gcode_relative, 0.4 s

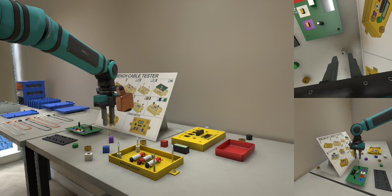R 591 337 61, 0 -1 -100, 99 17 0, 25. Camera 160 -493 281, 61 78 -13, 79 -62 -3

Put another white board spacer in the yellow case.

G91 G1 X-0.3 Y0.0 Z-3.9
